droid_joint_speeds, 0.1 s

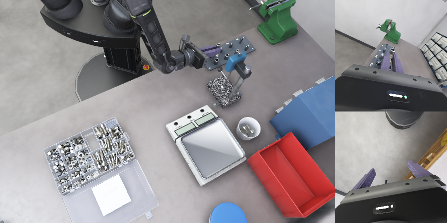R joints -20 29 -37 72 -3 80 -13, 559 -325 180, 0 0 -100, 0 100 0, 110. L joints -20 33 -68 133 -71 63 -11, 122 584 89, -70 66 -28, 63 75 21, 11. Torso joints 565. Camera 837 533 925, -41 -7 -91, -28 96 5

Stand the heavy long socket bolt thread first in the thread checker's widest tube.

[0.00, 0.00, 0.00, -0.01, 0.00, 0.00, 0.00, 0.00, 0.07, 0.05, 0.05, -0.06, 0.03, -0.02, -0.02, 0.93, 0.000]
